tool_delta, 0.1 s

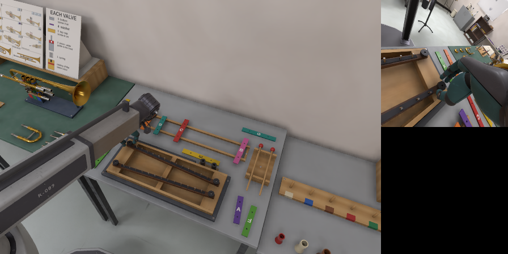R -261 931 700, 1 100 1, -99 1 -14, 27, tips 15 27 122, 24 69 123, 6 69 123, -9 31 78, -18 32 70. Base. Camera 1000, 0 76 65, 100 -1 0

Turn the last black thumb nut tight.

R499500505499501453499t500500500i500501499m500499500r500500500l500501500 B500500500
